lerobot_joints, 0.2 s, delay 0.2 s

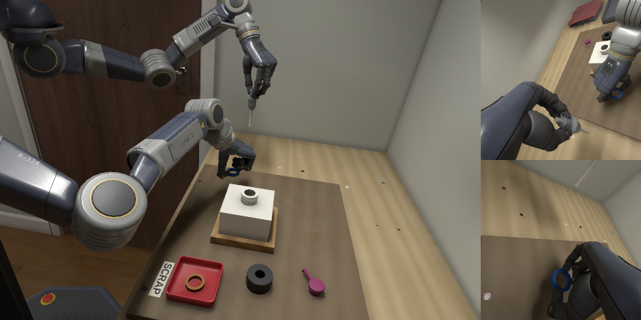R joints 0 68 -70 67 46 -65 25, 567 122 61, 0 0 -100, 79 62 0, 17, tips 17 25 106, 17 71 107, 6 44 64, -10 41 57, -22 41 52. L joints 30 82 -29 52 68 -102 -43, 618 256 260, 0 0 -100, -57 82 0, 9, tips 15 -33 124, 24 -57 126, 7 -57 125, -10 -43 56, -22 -42 51. Torso joints 515. Base. Camera 500 -583 514, 10 86 -49, 99 -7 8
{"right_j1.pos": -0.2, "right_j2.pos": 67.8, "right_j3.pos": -69.7, "right_j4.pos": 67.0, "right_j5.pos": 46.2, "right_j6.pos": -64.5, "right_j7.pos": 25.4, "right_grip.pos": 18, "right_thumb_x.pos": 17.3, "right_thumb_y.pos": 25.0, "right_thumb_z.pos": 106.4, "right_index_x.pos": 16.9, "right_index_y.pos": 70.6, "right_index_z.pos": 107.1, "right_middle_x.pos": 6.3, "right_middle_y.pos": 43.6, "right_middle_z.pos": 64.5, "right_ring_x.pos": -9.6, "right_ring_y.pos": 40.6, "right_ring_z.pos": 57.1, "right_little_x.pos": -21.6, "right_little_y.pos": 41.0, "right_little_z.pos": 52.1, "left_j1.pos": 29.7, "left_j2.pos": 82.1, "left_j3.pos": -29.2, "left_j4.pos": 52.1, "left_j5.pos": 68.0, "left_j6.pos": -102.1, "left_j7.pos": -42.9, "left_grip.pos": 10, "left_thumb_x.pos": 15.0, "left_thumb_y.pos": -32.8, "left_thumb_z.pos": 124.5, "left_index_x.pos": 24.2, "left_index_y.pos": -57.2, "left_index_z.pos": 125.7, "left_middle_x.pos": 6.8, "left_middle_y.pos": -57.3, "left_middle_z.pos": 124.9, "left_ring_x.pos": -10.4, "left_ring_y.pos": -43.1, "left_ring_z.pos": 55.7, "left_little_x.pos": -22.2, "left_little_y.pos": -42.0, "left_little_z.pos": 50.6, "t1.pos": 515.2, "forward.pos": 0.0, "left.pos": 0.0, "turn_left.pos": 0.0}

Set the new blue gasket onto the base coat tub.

{"right_j1.pos": 8.9, "right_j2.pos": 72.9, "right_j3.pos": -64.9, "right_j4.pos": 69.1, "right_j5.pos": 64.7, "right_j6.pos": -68.6, "right_j7.pos": -0.8, "right_grip.pos": 3, "right_thumb_x.pos": 18.0, "right_thumb_y.pos": 32.1, "right_thumb_z.pos": 104.3, "right_index_x.pos": 17.9, "right_index_y.pos": 64.5, "right_index_z.pos": 105.1, "right_middle_x.pos": 6.3, "right_middle_y.pos": 44.1, "right_middle_z.pos": 63.4, "right_ring_x.pos": -10.6, "right_ring_y.pos": 41.5, "right_ring_z.pos": 56.3, "right_little_x.pos": -21.4, "right_little_y.pos": 41.5, "right_little_z.pos": 51.1, "left_j1.pos": 29.7, "left_j2.pos": 82.1, "left_j3.pos": -29.2, "left_j4.pos": 52.1, "left_j5.pos": 68.0, "left_j6.pos": -102.1, "left_j7.pos": -42.9, "left_grip.pos": 0, "left_thumb_x.pos": 18.2, "left_thumb_y.pos": -47.8, "left_thumb_z.pos": 119.6, "left_index_x.pos": 21.6, "left_index_y.pos": -46.3, "left_index_z.pos": 121.6, "left_middle_x.pos": 6.6, "left_middle_y.pos": -52.8, "left_middle_z.pos": 122.9, "left_ring_x.pos": -10.6, "left_ring_y.pos": -43.3, "left_ring_z.pos": 55.5, "left_little_x.pos": -21.7, "left_little_y.pos": -41.9, "left_little_z.pos": 51.0, "t1.pos": 515.0, "forward.pos": -0.1, "left.pos": 0.1, "turn_left.pos": 0.0}
